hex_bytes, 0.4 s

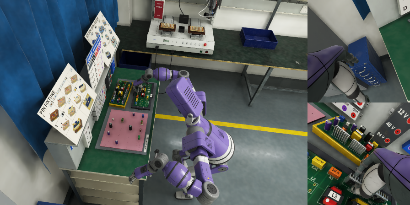R -64 1421 1449, 7 100 -1, -99 7 11, 14, tips 16 30 124, 24 59 125, 7 60 125, -10 44 55. L -7 1283 572, 0 100 0, 98 0 19, 96, tips 15 12 123, 21 -106 124, 4 -106 125, -13 -107 122. Base. Camera 1480, 4 73 68, 100 -6 0

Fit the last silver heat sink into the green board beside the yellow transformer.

7FB7FE80C800800800B207FC7B180280186E80180186D8018007EC83A800800800800800800000800800800800800800800800800800800800800800800
